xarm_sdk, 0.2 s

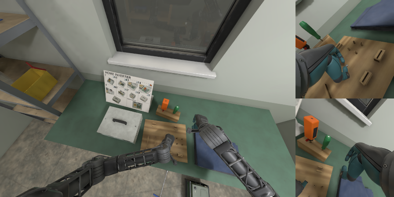R 457 -230 214, 0 0 -100, 98 -17 0, 10, tips 17 30 106, 18 65 107, 7 44 74, -10 40 66. L 356 -118 21, 1 0 -100, -92 39 -1, 6, tips 18 -32 106, 18 -63 107, 7 -43 74, -10 -40 66. Base. Head 11 59. Camera 227 13 827, 51 10 -86, 20 -98 0
right.set_servo_cartesian([457.1, -230.2, 214.1, 179.8, 0.0, 80.1])
right.set_gripper_position(85)
right.move_thumb(17.4, 29.6, 106.1)
right.move_index(17.9, 64.6, 107.4)
right.move_middle(6.6, 43.7, 74.1)
right.move_ring(-9.9, 40.5, 66.0)
left.set_servo_cartesian([356.0, -118.4, 20.8, -179.5, -0.1, -112.7])
left.set_gripper_position(57)
left.move_thumb(17.6, -31.6, 106.0)
left.move_index(18.2, -62.8, 107.3)
left.move_middle(6.5, -43.3, 74.2)
left.move_ring(-9.9, -39.9, 66.1)
base.move(0.0, 0.0, 0.0)
head.move(11.4, 58.9)

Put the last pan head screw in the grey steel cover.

right.set_gripper_position(83)
right.move_thumb(17.4, 29.4, 106.1)
right.move_index(17.9, 64.7, 107.3)
right.move_middle(6.6, 43.1, 73.7)
right.move_ring(-9.9, 40.5, 66.1)
left.set_servo_cartesian([358.7, -116.8, 15.8, -179.5, -0.1, -112.2])
left.set_gripper_position(61)
left.move_thumb(17.6, -31.1, 106.3)
left.move_index(18.1, -63.5, 107.5)
left.move_middle(6.4, -43.4, 74.0)
left.move_ring(-9.9, -39.9, 66.4)
head.move(11.5, 58.9)
